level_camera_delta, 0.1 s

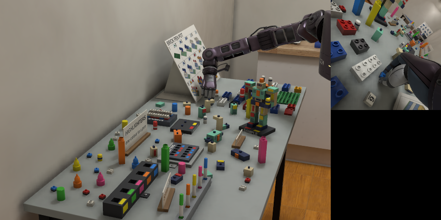R 207 725 2076, -1 100 0, -8 0 -100, 2, tips 13 30 105, 13 52 107, 5 37 61, -9 34 55, -18 33 49. Base. Camera 1519, 0 35 94, 100 -1 0

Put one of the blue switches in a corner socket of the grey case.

R501500501501500500498t502515494i503482493m500500497r500500498l500500499 B500500500
